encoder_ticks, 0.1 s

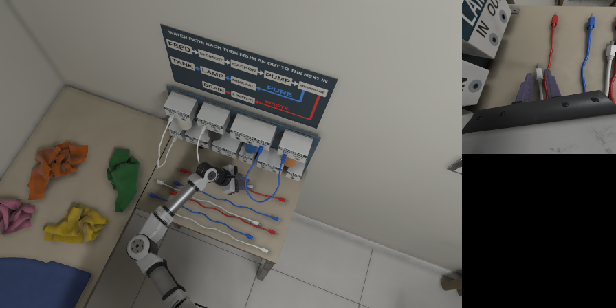R joints -59 78 85 90 69 64 51, 821 -14 37, 19 -67 -72, -96 -27 0, 24. Torso joints 545. Base. Camera 302 -85 1535, 39 10 -91, 24 -97 -1
1373,2937,3016,3076,2836,2778,2625,24,545,0,0,2048

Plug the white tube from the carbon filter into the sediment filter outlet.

1402,2928,3020,3046,2833,2788,2657,24,545,0,0,2048
